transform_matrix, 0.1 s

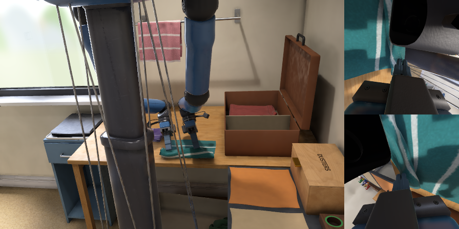R 318 -99 811, -49 -38 -79, 80 17 -58, 2. L 267 26 811, -63 -33 -71, -70 -15 70, 4. Base. Camera -895 -507 1516, 85 37 -38, 37 -93 -8
right matrix: -0.356 0.795 -0.491 0.318 0.910 0.174 -0.378 -0.099 -0.215 -0.581 -0.785 0.811; gripper: 0.002
left matrix: 0.337 -0.701 -0.628 0.267 -0.932 -0.154 -0.328 0.026 0.133 0.696 -0.705 0.811; gripper: 0.004
base: 0.000 0.000 0.000

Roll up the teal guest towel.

right matrix: -0.358 0.789 -0.500 0.318 0.908 0.171 -0.382 -0.099 -0.216 -0.591 -0.777 0.808; gripper: 0.005
left matrix: 0.340 -0.686 -0.644 0.269 -0.931 -0.146 -0.335 0.027 0.136 0.713 -0.688 0.806; gripper: 0.005
